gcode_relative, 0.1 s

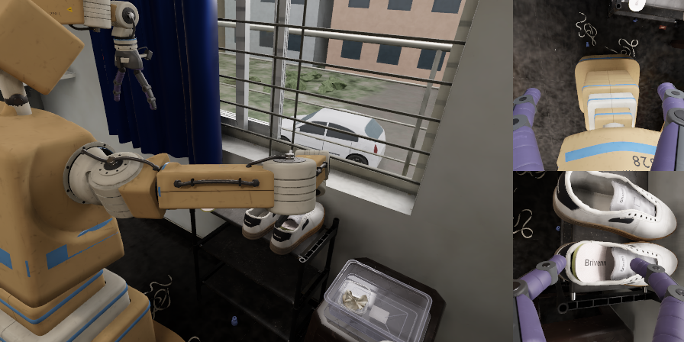R 496 -428 664, 38 40 -83, 92 -17 34, 71, tips 0 -44 146, 0 43 146. L 405 55 962, 0 0 -100, 0 -100 0, 126, tips 0 75 146, 0 -74 147. Base. Camera -280 -716 1268, 78 40 -48, 47 -88 3

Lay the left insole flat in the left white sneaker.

T1 G91 G1 X-1.2 Y0.5 Z-0.9 A-1.8 B2.0 C-0.7 S71.8
